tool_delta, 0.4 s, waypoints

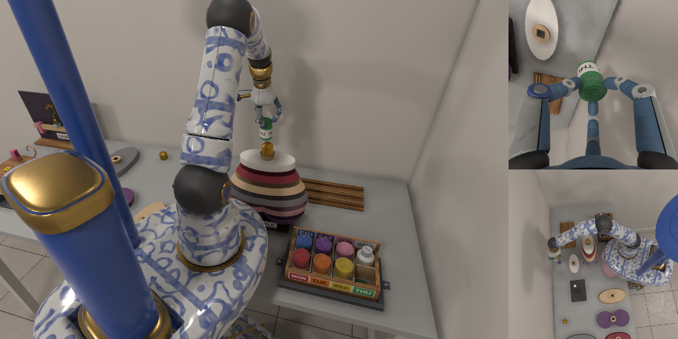R 32 507 989, 8 98 19, 40 -21 89, 40, tips 0 -28 146, 23 14 146, -25 14 146. Base. Camera 740, -1 60 80, 100 2 0

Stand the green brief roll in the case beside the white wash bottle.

R354471493500500500485t500513495i482490491m519490492 B500500500
